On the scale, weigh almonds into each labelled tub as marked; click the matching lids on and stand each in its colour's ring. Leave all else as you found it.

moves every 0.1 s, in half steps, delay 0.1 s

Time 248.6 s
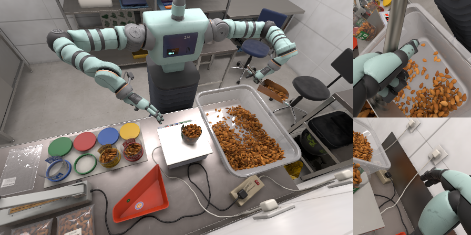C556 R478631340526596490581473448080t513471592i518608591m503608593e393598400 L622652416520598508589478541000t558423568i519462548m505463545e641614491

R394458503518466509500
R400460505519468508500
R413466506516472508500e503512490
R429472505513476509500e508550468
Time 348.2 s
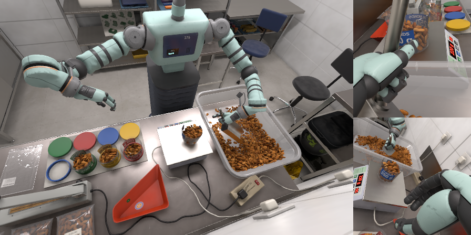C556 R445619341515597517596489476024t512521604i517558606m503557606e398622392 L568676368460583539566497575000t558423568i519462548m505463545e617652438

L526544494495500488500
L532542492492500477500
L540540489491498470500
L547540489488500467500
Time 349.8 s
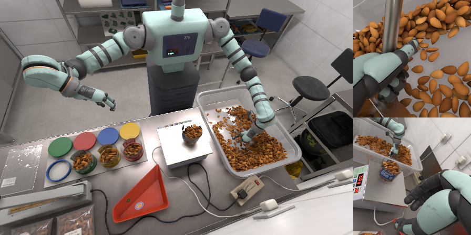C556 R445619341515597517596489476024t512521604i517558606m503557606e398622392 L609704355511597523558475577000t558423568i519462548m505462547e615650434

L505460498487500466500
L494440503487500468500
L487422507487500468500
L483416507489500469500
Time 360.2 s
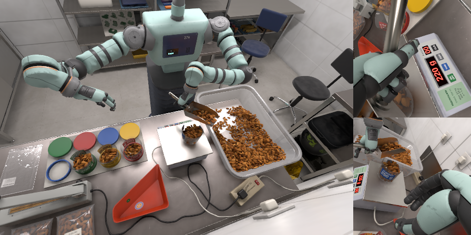C556 R445619341515597517596489476024t512521604i517558606m503557606e398622392 L524663376538593502575468558000t558423568i519462548m505463545e591632409

L411494505e419498482
L423492504503500506500
L442488503507500513500
L471484503512502520500
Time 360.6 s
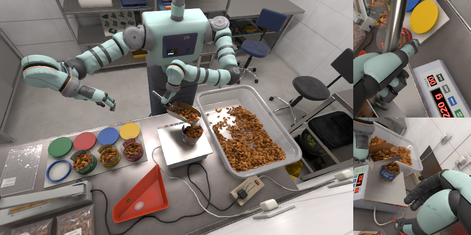C556 R445619341515597517596489476024t512521604i517558606m503557606e398622392 L504663377537593503575468558000t558423568i519462548m505463545e574630405

L494482503516500525500
L504488502511500517500
hold
L501496503499500502500
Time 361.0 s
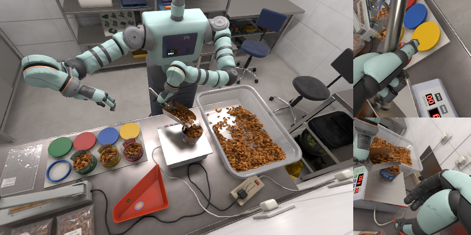C556 R445619341515597517596489476024t512521604i517558606m503557606e398622392 L498660377523596513580474554000t558423568i519462548m505463545e574632405

hold
hold
hold
hold
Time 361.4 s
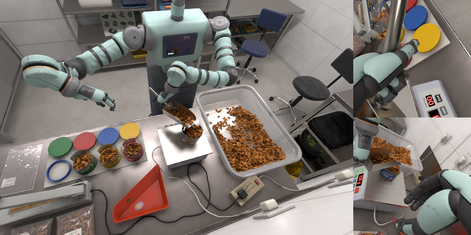C556 R445619341515597517596489476024t512521604i517558606m503557606e398622392 L498660377523597513580474554000t558423568i519462548m505463545e574633406

L506480501510498512500
L508464498518498526500
L509458496521498529500e523498503
L511460497521498529500e526492502
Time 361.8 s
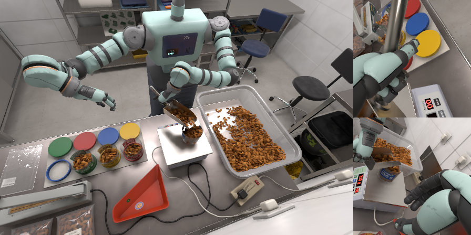C556 R445619341515597517596489476024t512521604i517558606m503557606e398622392 L498657377513597520582478553000t558423568i519462548m505463545e576633406

L509460496521498529500
L508462498520498526500e517500502
L501474503511498517500e513492500
L494490508503498506500e505488498
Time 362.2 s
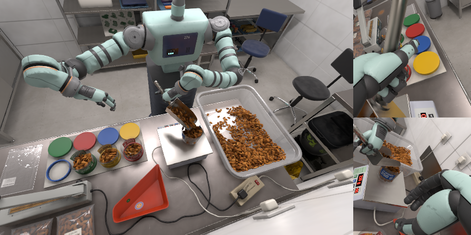C556 R445619341515597517596489476024t512521604i517558606m503557606e398622392 L499649376492593535585488552000t558423568i519462548m505463545e581633407

L483496518
L482496520
L516496491
L546496468
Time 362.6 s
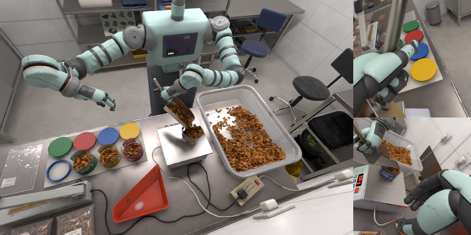C556 R445619341515597517596489476024t512521604i517558606m503557606e398622392 L496648378489592537585489552000t558423568i519462548m505463545e581631406

L514498496
L469498529
L491496509
L532494478
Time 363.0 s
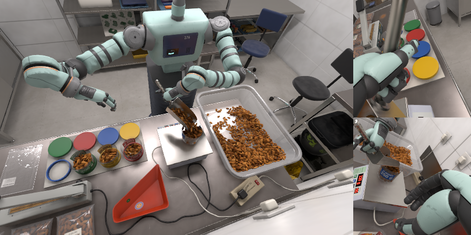C556 R446619341515597517596489476024t512521604i517558606m503557606e398622392 L499648376489592537585489552000t558423568i519462548m505463545e582631407

L510496498
L464498533
L462496534
hold
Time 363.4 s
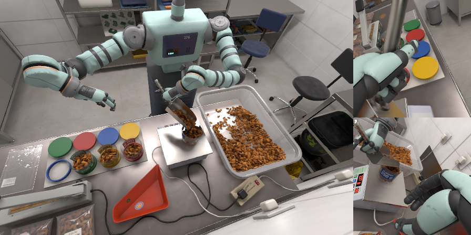C556 R445619341515597517596489476024t512521604i517558606m503557606e398622392 L498648376489592537585489552000t558423568i519462548m505463545e582631406

hold
hold
hold
hold
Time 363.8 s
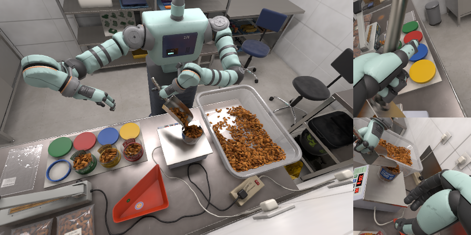C556 R445619341515597517596489476024t512521604i517558606m503557606e398622392 L495648379489592537585489552000t558423568i519462548m505463545e581630406

hold
L503496504
hold
hold
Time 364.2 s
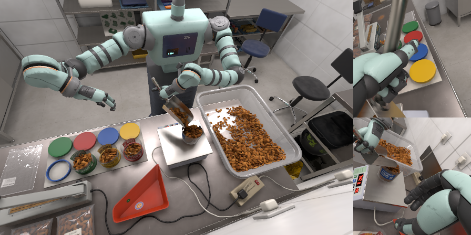C556 R445619341515597517596489476024t512521604i517558606m503557606e398622392 L495648379489592537585489552000t558423568i519462548m505463545e581630406

hold
L535496478e510504503
L555496461e518504505
L514496494
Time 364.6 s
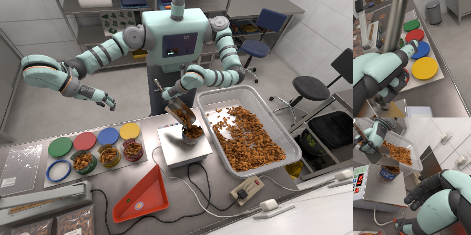C556 R445619341515597517596489476024t512521604i517558606m503557606e398622392 L498648377489592537585489552000t558423568i519462548m505463545e582631407

L462496534
L459496535
L482496517
hold
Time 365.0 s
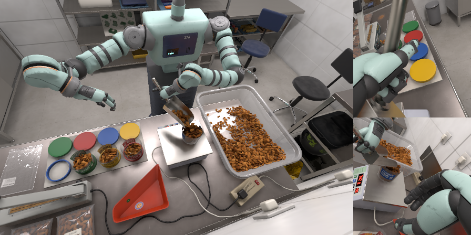C556 R445619341515597517596489476024t512521604i517558606m503557606e398622392 L495648379489592537585489552000t558423568i519462548m505463545e581631406

hold
L506496501
hold
hold
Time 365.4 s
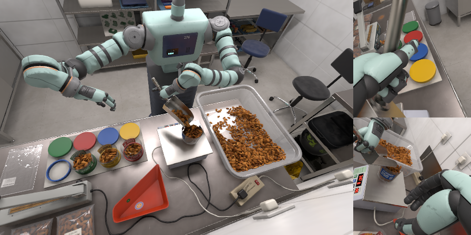C556 R445619341515597517596489476024t512521604i517558606m503557606e398622392 L495648379489592537585489552000t558423568i519462548m505463545e581631406

L532496478
L555496461
L514496494
L463498535
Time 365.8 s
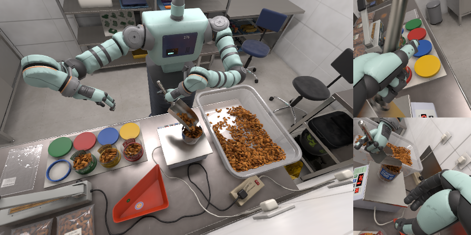C556 R445619341515597517596489476024t512521604i517558606m503557606e398622392 L501648374489592537585489552000t558423568i519462548m505463545e584631407

L461496536
L482494517
L497496505
hold
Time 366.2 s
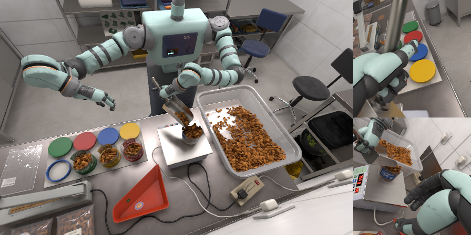C556 R445619341515597516596489476024t512521604i517558606m503557606e398622392 L495648379489592537585489552000t558423568i519462548m505463545e581630406

hold
hold
hold
L528500481497500496500
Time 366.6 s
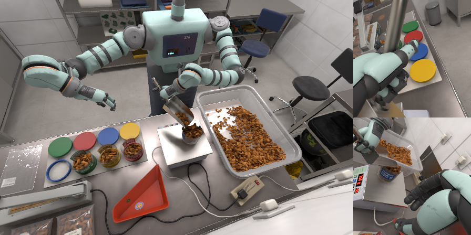C556 R445619341515597517596489476024t512521604i517558606m503557606e398622392 L495648379489592537585489552000t558423568i519462548m505463545e581630406

L550504466496500495500
L514502496e500504500
L464498533e475506496
L462496532
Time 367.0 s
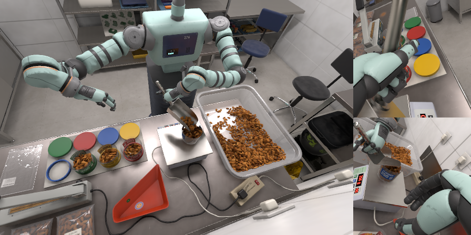C556 R446619341515597517596489476024t512521604i517558606m503557606e398622392 L499649376491593536584489552000t558423568i519462548m505463545e583631407

L484494517
hold
L504498502
hold
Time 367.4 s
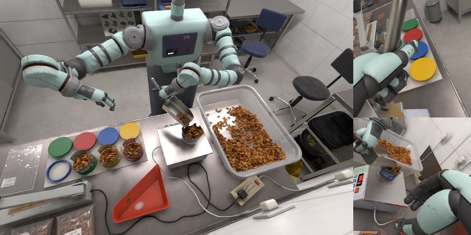C556 R445619341515597517596489476024t512521604i517558606m503557606e398622392 L495649379491593535584488552000t558423568i519462548m505463545e581631406

hold
hold
hold
hold
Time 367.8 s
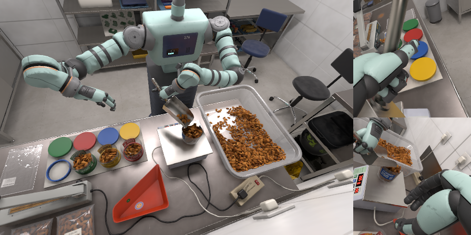C556 R445619341515597517596489476024t512521604i517558606m503557606e398622392 L495649379491593535584488552000t558423568i519462548m505463545e581631406

hold
L531498480499500497500
L551500464497500496500
L514500496
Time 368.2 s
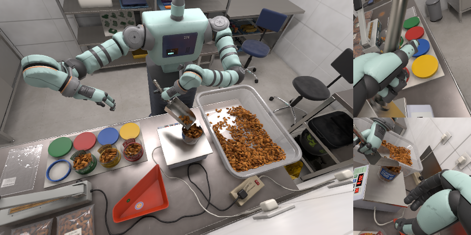C556 R445619341515597517596489476024t512521604i517558606m503557606e398622392 L499649376492593535584488552000t558423568i519462548m505463545e582631406

L464498533
L462496532
L484496517
hold
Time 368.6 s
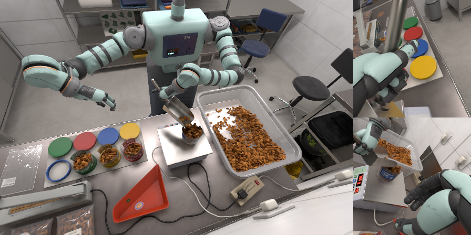C556 R445619341515597517596489476024t512521604i517558606m503557606e398622392 L495650379492594535584487552000t558423568i519462548m505463545e581630406

hold
L504496500
hold
hold
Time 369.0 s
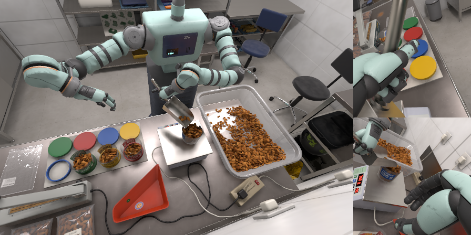C556 R446619341515597517596489476024t512521604i517558606m503557606e398622392 L495650379492593535584488552000t558423568i519462548m505463545e581630406

hold
hold
L530500482497500496500
L549504467496500495500
